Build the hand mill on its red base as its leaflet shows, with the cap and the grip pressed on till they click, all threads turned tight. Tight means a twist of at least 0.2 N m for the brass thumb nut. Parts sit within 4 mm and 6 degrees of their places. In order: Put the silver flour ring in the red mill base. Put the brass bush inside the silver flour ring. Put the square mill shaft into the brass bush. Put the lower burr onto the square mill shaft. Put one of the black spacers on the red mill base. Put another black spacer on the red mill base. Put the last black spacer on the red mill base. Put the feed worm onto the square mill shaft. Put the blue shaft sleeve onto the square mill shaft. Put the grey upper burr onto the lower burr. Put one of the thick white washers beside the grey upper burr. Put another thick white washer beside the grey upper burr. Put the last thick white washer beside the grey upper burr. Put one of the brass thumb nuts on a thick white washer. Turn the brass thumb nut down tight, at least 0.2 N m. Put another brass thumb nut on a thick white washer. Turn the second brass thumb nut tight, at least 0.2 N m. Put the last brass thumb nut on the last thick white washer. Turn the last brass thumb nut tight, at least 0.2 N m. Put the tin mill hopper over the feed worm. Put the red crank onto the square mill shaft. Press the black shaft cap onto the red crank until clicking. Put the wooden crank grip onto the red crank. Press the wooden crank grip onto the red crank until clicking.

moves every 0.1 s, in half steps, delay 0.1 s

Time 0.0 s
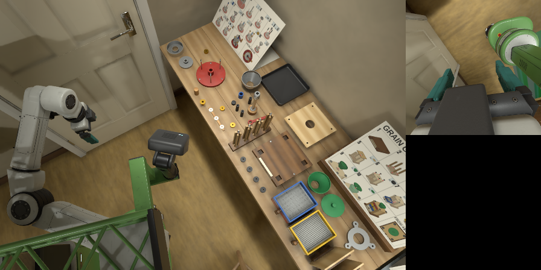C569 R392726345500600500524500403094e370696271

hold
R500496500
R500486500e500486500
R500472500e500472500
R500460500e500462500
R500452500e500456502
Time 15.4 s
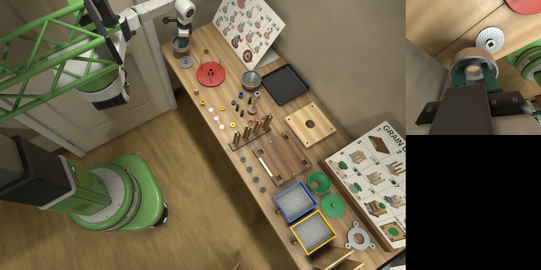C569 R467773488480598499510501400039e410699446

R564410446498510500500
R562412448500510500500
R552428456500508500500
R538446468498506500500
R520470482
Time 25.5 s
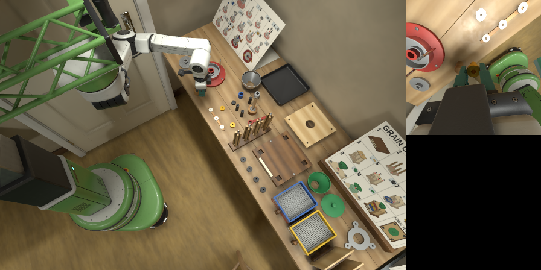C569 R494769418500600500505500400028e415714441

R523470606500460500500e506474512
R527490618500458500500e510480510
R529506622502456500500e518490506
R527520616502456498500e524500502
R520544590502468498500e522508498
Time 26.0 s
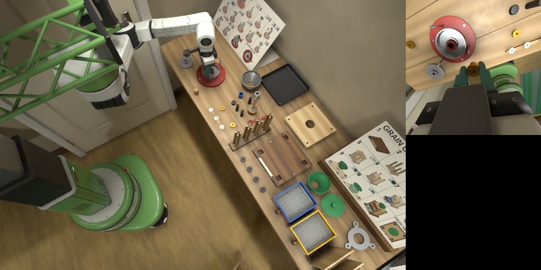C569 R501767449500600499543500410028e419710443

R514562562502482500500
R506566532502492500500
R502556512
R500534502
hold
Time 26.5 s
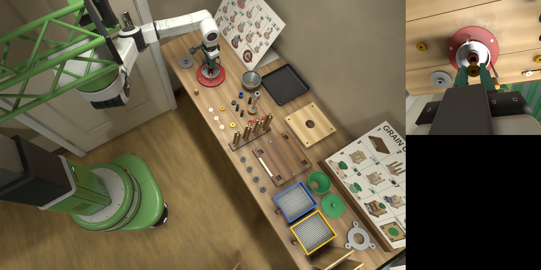C569 R503781457500600500550500414028e422715441

R500502498
hold
hold
hold
R500506500
R500514500
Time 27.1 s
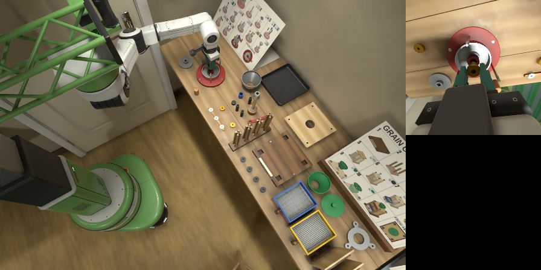C569 R503782457500600500550500414028e422716441

R500514500
R500512500
R500510500
R500508500
hold
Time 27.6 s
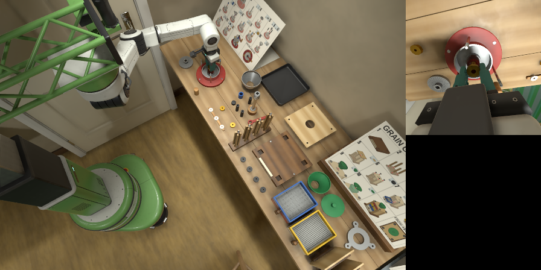C569 R503785457500600500550500414028e423717440

hold
hold
R500510498
R500520498
R498522500
R498516500
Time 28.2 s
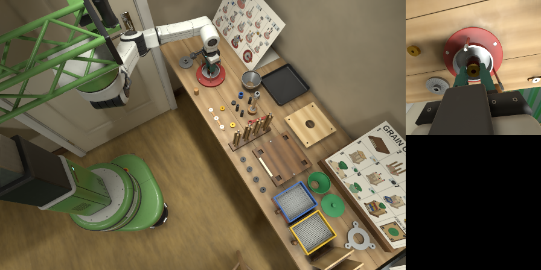C569 R503788457500600500550500414028e423719439

R500510500
hold
hold
R500500500500500500514
hold
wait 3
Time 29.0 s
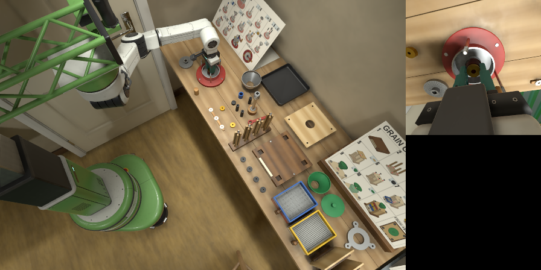C569 R503790457500600500550500414031e423719439

hold
hold
hold
R504476494500500500488
R514452484e506478512
R538446458e526476512
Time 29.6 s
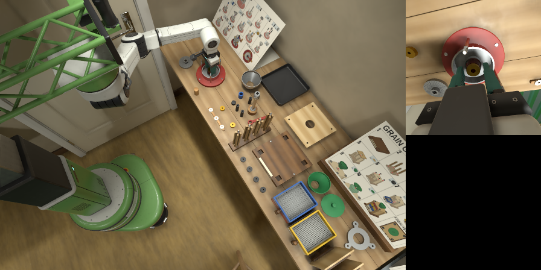C569 R504787457500600500550500414042e424717440

R564454432e550484506
R576458418e568490500
R578458418e574488498
R578460416e578486494
R578460416
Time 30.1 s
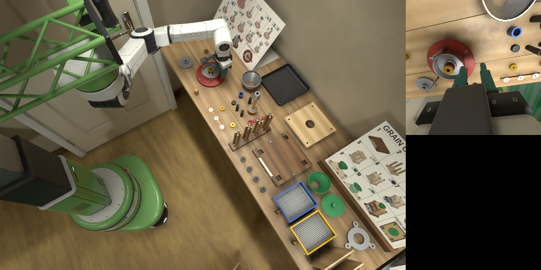C569 R521775438500600500550500414030e441713440

R578458416
R578458418
R578458416e588476476
R576460416e590474470
R576460420e588474464
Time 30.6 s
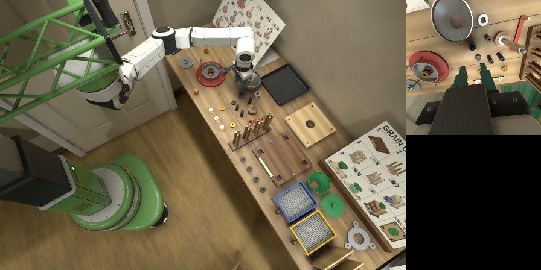C569 R544763414500600500550500414030e465708434

R570466424e582476460
R550492446
R526518470
R510520490
hold
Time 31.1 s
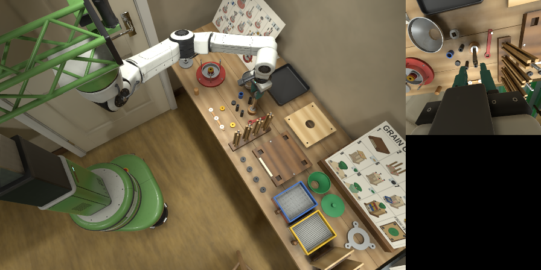C569 R556762401500600500550500414030e477706427

hold
hold
R500516500
R500534500
R500544498
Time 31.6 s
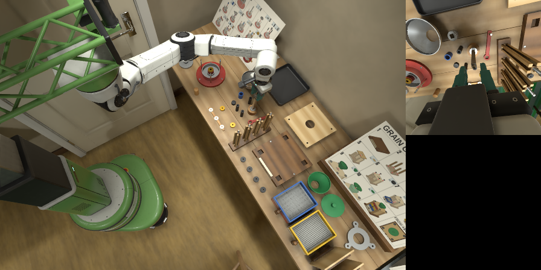C569 R556766401500600500550500414030e477708426

R500546500
R500548500
R500546500
R500548498
R500546498e500514492
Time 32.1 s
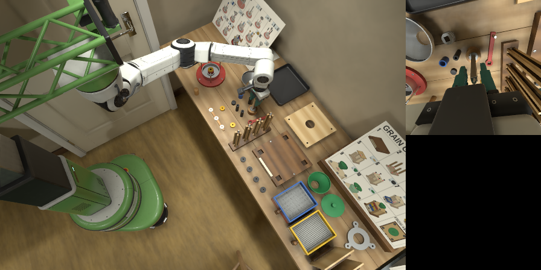C569 R556778401500600500550500414030e476715423

R500540500
R500530502
R498518500
hold
hold
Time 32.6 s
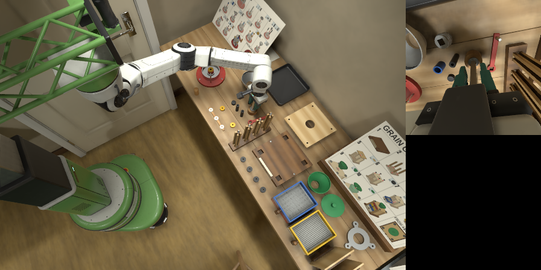C569 R556785401500600500550500414030e476717422

R500500500500500500470
hold
hold
hold
hold
hold
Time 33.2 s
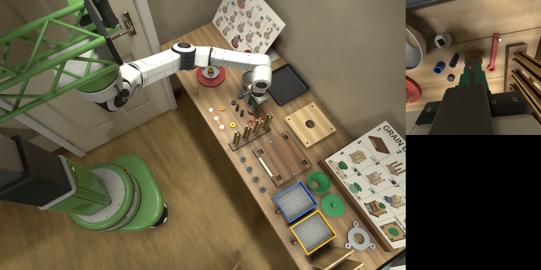C569 R556786401500600500550500414012e476717421

hold
hold
R500474500
R498448500
R494428506
R486424514
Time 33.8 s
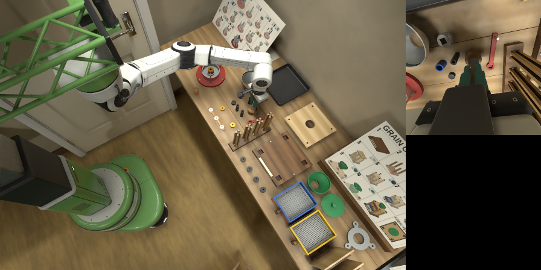C569 R555777402500600500550500414012e476714424

R470428532e472468538
R452442552e452474546
R434466572e430490548
R422488582e416502544
R418498586e410504540
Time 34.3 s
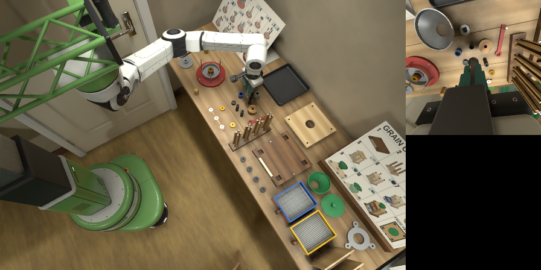C569 R544765414500600500550500414012e461709435

R418498586e410502534
R418498586e410498530
R418500586e412496524
R420500586e416498518
R420498586e418496514
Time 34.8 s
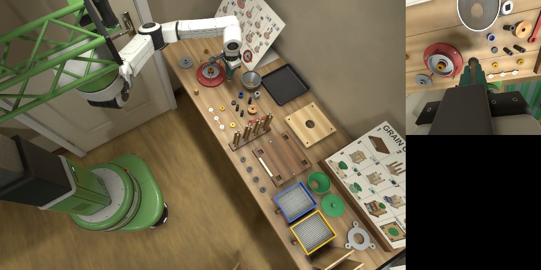C569 R522765438500600500550500414012e437709442

R420498586e422490512
R426500580
R446514556
R470524530
R488520512
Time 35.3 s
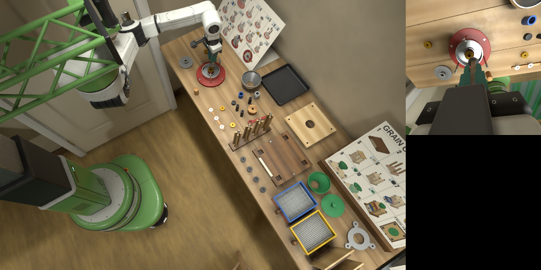C569 R504767456500600500550500413012e422709443

hold
hold
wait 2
R502508500
R502518500
R500518500
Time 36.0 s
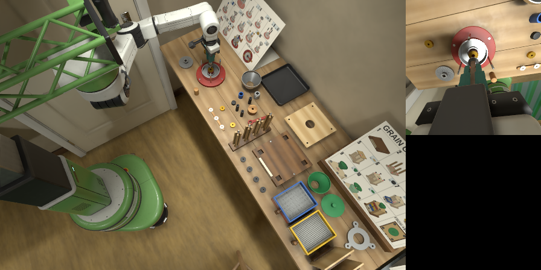C569 R503770457500600500550500414012e422711443

R500510500
R500506500
R500508500
R500510500
R500508500
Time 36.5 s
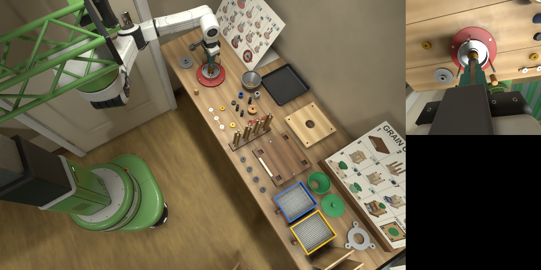C569 R503773458500600500550500414012e422712442

hold
hold
hold
R498510498
R498522498
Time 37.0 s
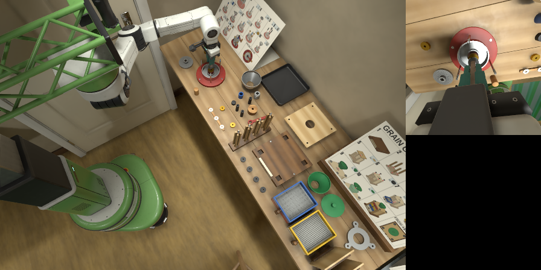C569 R503775457500600500550500414012e422713442

R500526500
R500520500
R500510500
hold
hold
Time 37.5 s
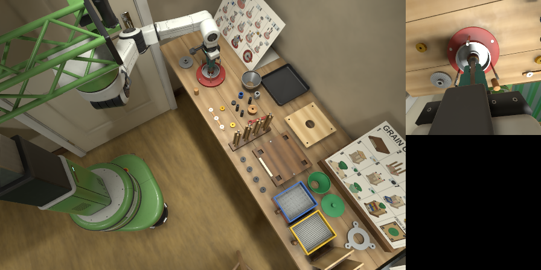C569 R503780457500600500550500414012e422715441

hold
R500500500500500500518
hold
hold
hold
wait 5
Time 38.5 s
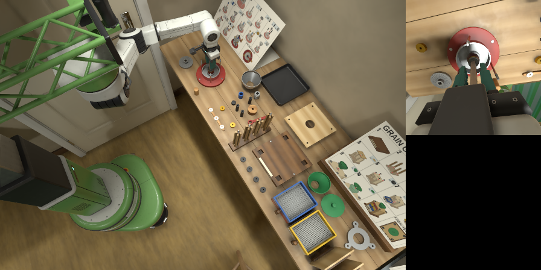C569 R503780457500600500550500414030e423715441

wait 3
R500476498
R500450498e496474512
R500428500e496460518
R498420502500500500510
R494418504500500502500
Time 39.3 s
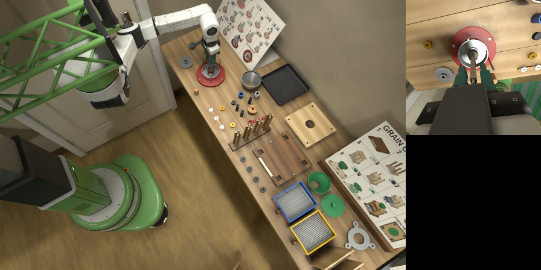C569 R503766457500600500550500414030e422709444

R482424510496500506500
R446452526488500520500
R412480546482500532500e490446516
R394496553478500538500e494424520
R392500557476500540500e506420518
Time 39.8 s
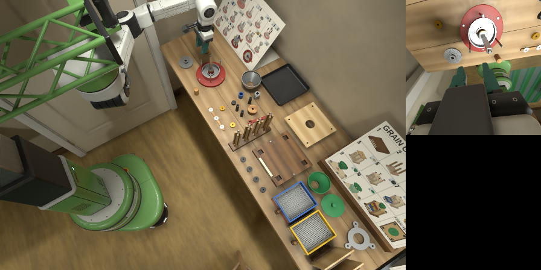C569 R484755467476596486550500413040e420695448

R398514553476500540500e520446510
R412532546480500536500e538476506
R440554532488500524500e530504498
R466570520e520526496
R484582508
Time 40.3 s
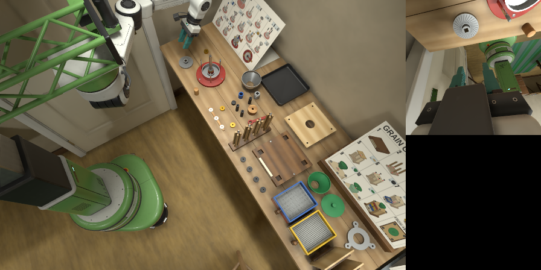C569 R467766476457586474550500414040e426691449

R496584502
R500586500
R500582500
R500566500
R500548500
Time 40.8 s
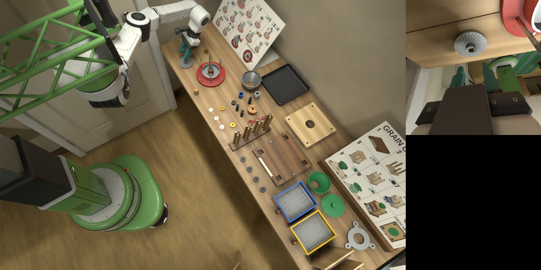C569 R466788477457586475550500414040e432703445

R500524500
R500508500
hold
hold
R500510498500494500500
R500522498500488500500
